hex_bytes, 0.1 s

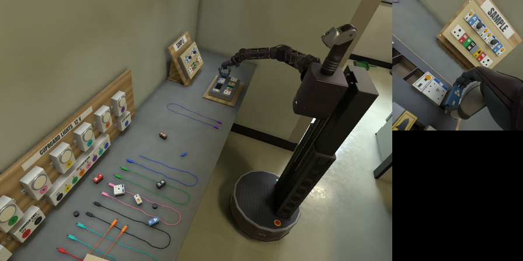R 299 940 1572, 1 100 1, -93 0 36, 39, tips 12 11 104, 20 63 106, 5 63 105, -9 36 47, -18 35 43. Base. Camera 1026, 7 70 71, 99 -10 0

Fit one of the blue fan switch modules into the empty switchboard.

7FE80083F8037F6804B11800800800800800800800800800800800800800800800800800800
